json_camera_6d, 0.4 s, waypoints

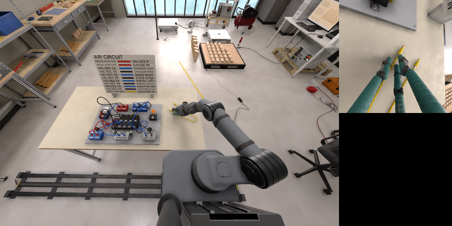R 47 -10 1077, -41 9 91, -62 -76 -21, 25. Base. Head 0 57. Camera 911, 0 -54 -84
{"arm": {"position": [0.047, -0.010, 1.077], "rotation": [-0.671, 0.645, -0.366, -0.616, -0.760, -0.208], "gripper": 0.025}, "base": [0.000, 0.000, 0.000], "head": [-0.002, 0.998]}

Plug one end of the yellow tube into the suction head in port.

{"arm": {"position": [0.044, -0.027, 1.055], "rotation": [-0.581, 0.693, -0.427, -0.632, -0.715, -0.299], "gripper": 0.025}, "base": [0.000, 0.000, 0.000], "head": [-0.002, 0.998]}
